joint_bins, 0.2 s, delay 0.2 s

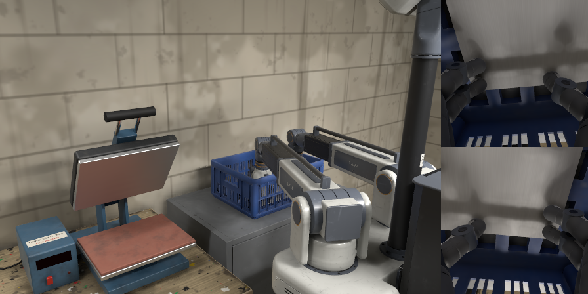R joints 13 89 146 0 -87 68, 613 -296 933, 4 -1 -100, 16 -99 2, 60, tips 0 -40 146, 12 38 147, -12 38 147. L joints -27 89 194 -2 -88 107, 609 -102 929, 4 2 -100, -16 -99 -2, 60, tips 0 39 145, 12 -37 147, -12 -38 147. Torso joints 674. Camera -481 876 1595, 78 -56 -28, -58 -81 -1

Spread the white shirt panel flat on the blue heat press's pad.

128 127 128 128 129 129 121 128 128 128 128 128 128 128 128 128 128 128 129 129 128 128 121 128 128 128 128 128 128 128 128 128 128
